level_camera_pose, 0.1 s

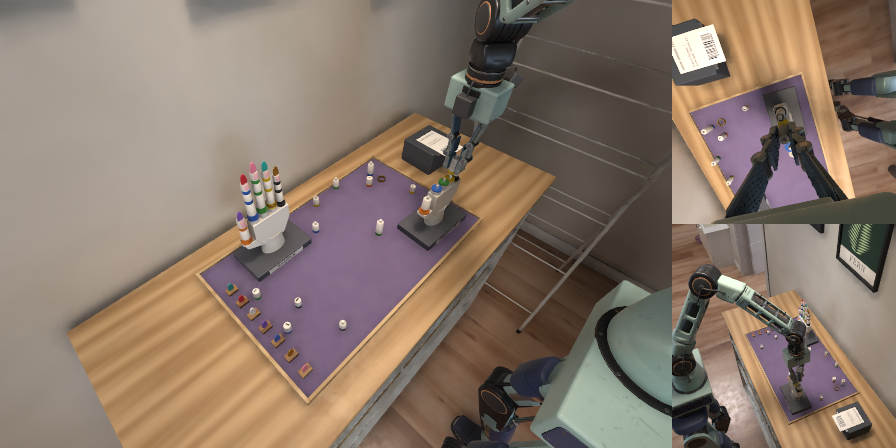R 262 458 588, 0 100 0, 67 0 -74, 16. Base. Camera 658, 0 75 66, 100 0 0
R566614397500600500567500426016 B500500500

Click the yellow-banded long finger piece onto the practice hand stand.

R566617397500600500567500426000
